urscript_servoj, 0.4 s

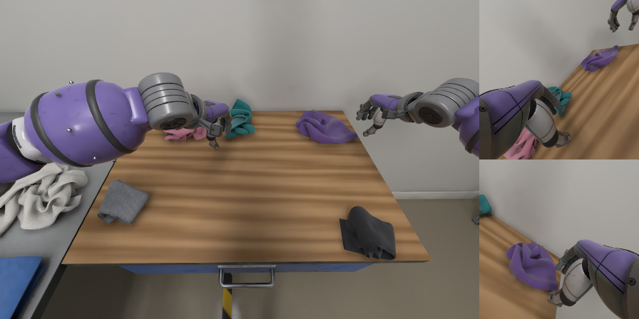R joints 94 68 -77 91 52 -40 41, 619 -378 929, 21 -1 -98, 98 -4 21, 44, tips 15 17 125, 21 77 125, 4 77 125, -12 77 122. L joints 95 41 -75 115 41 -67 53, 540 49 952, 13 -6 -99, -91 38 -14, 44, tips 15 -17 124, 21 -76 126, 4 -76 125, -13 -77 122. Torso joints 425. Base. Head 0 50. Camera 166 0 1302, 64 0 -77, 0 -100 0
servoj([1.6421, 1.1870, -1.3418, 1.5908, 0.9037, -0.6975, 0.7090]) # right
rq_move(137) # right
set_thumb([0.015, 0.017, 0.125]) # right
set_index([0.021, 0.077, 0.125]) # right
set_middle([0.004, 0.077, 0.125]) # right
set_ring([-0.012, 0.077, 0.122]) # right
servoj([1.6624, 0.7152, -1.3140, 2.0041, 0.7163, -1.1776, 0.9322]) # left
rq_move(139) # left
set_thumb([0.015, -0.017, 0.124]) # left
set_index([0.021, -0.076, 0.126]) # left
set_middle([0.004, -0.076, 0.125]) # left
set_ring([-0.013, -0.077, 0.122]) # left
set_torso([0.425])
set_base([0.000, 0.000, 0.0000])
set_head([-0.0010, 0.8714])

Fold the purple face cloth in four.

servoj([1.6760, 1.1279, -1.3813, 1.5690, 0.8739, -0.6957, 0.7414]) # right
rq_move(127) # right
set_thumb([0.015, 0.015, 0.125]) # right
set_index([0.021, 0.079, 0.125]) # right
set_middle([0.004, 0.079, 0.125]) # right
set_ring([-0.012, 0.079, 0.122]) # right
servoj([1.6587, 0.7556, -1.3108, 2.0126, 0.7503, -1.1312, 0.8752]) # left
rq_move(138) # left
set_base([0.000, 0.000, -0.0001])
set_head([-0.0020, 0.8685])
